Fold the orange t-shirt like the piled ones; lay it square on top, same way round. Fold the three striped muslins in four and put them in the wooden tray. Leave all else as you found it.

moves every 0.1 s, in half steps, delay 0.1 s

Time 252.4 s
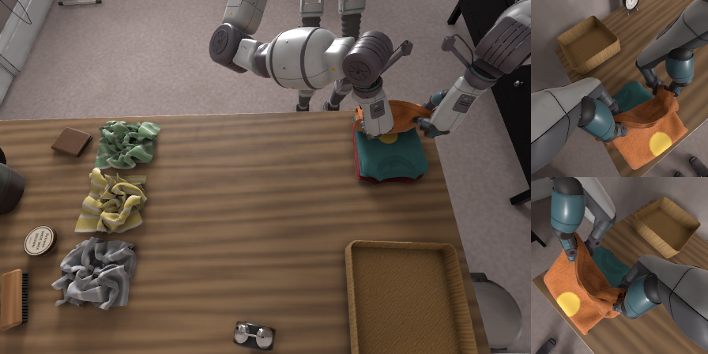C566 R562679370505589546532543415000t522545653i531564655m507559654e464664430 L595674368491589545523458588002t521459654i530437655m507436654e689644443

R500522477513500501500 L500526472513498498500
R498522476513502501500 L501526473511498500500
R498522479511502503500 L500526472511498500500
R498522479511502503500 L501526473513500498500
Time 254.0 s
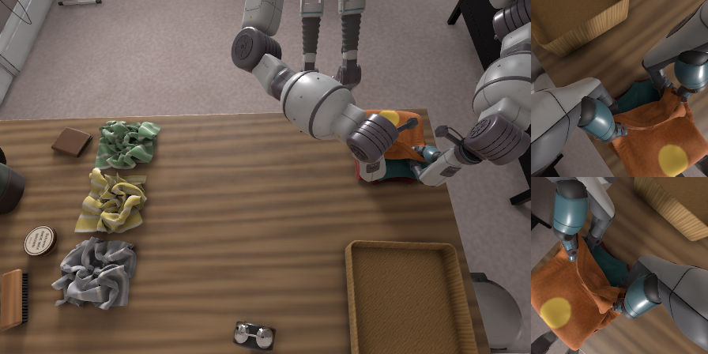C566 R562697356501567575524572435000t522545653i531564655m507559654e482659420 L595696351491567574518428568002t521459654i530437655m507436654e664646427

R500508494 L501508496
hold
hold
hold
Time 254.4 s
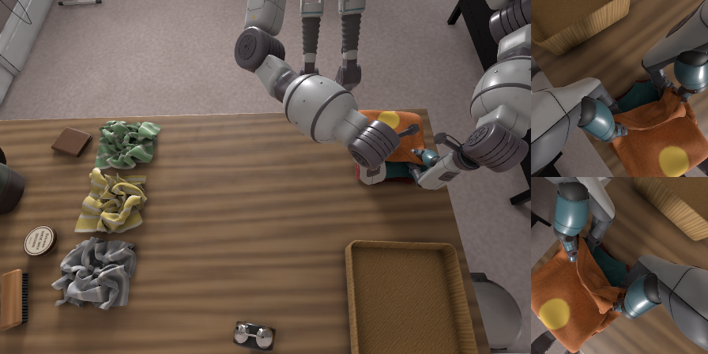C566 R562698355501565576524573436000t522545653i531564655m507559654e485659419 L595698350491566575517427566002t521459654i530437655m507436654e662646426

hold
R500500497
R501500490
R504498484
R504500482
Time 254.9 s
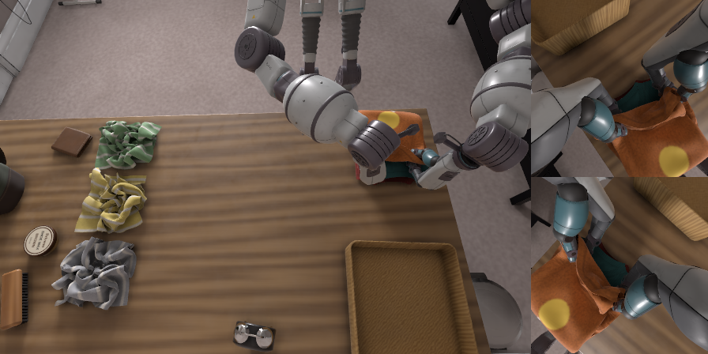C566 R562698354501565576524573436000t522545653i531564655m507559654e485658419 L595698350491566575517427566002t521459654i530437655m507436654e662646426

R503500483
R501500484499500499500
hold
hold
